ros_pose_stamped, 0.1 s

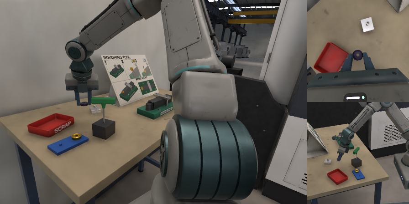R 621 -7 96, 31 -10 -94, -32 -95 0, 31. Base. Camera -47 198 338, 71 -62 -32, -63 -77 8
pose: {position: {x: 0.6209, y: -0.0067, z: 0.0965}, orientation: {x: 0.973, y: -0.160, z: 0.166, w: 0.025}}
gripper: {position: 0.0308}
base: {forward: 0.0000, left: 0.0000, turn_left: 0.000}

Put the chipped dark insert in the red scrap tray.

pose: {position: {x: 0.6346, y: 0.0539, z: 0.0883}, orientation: {x: 0.977, y: -0.126, z: 0.171, w: 0.020}}
gripper: {position: 0.0011}
